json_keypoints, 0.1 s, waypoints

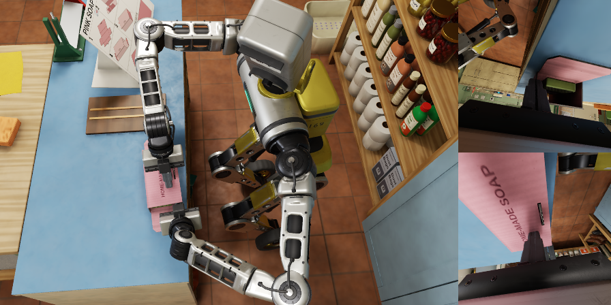R 376 106 69, 2 42 -91, -100 5 0, 0. L 359 163 29, -4 -77 -64, 100 -5 0, 1. Base. Camera 340 567 1121, -14 -44 -89, -97 24 3
{"right": {"points": [373.1, 55.7, 178.1, 385.6, 105.2, 69.1, 365.6, 106.3, 69.1]}, "left": {"points": [362.9, 255.0, 106.0, 369.4, 162.4, 29.1, 348.0, 163.5, 29.0]}, "base": [0.0, 0.0, 0.000]}

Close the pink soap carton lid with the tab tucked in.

{"right": {"points": [372.8, 55.8, 171.8, 385.3, 105.3, 62.7, 365.3, 106.3, 62.7]}, "left": {"points": [362.7, 254.8, 103.3, 368.5, 162.4, 26.3, 348.5, 163.4, 26.2]}, "base": [-0.1, 0.1, 0.000]}
